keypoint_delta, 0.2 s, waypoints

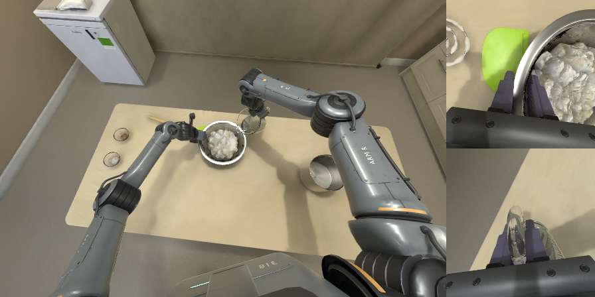R 212 671 460, 46 85 26, 49 0 -87, 18. L -119 777 382, 26 89 36, 95 -16 -28, 24. Base. Camera 1612, 0 93 36, 100 0 0

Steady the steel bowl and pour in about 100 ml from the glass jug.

R500495502508502483490502515 L501499502476504507521496494 B500500500
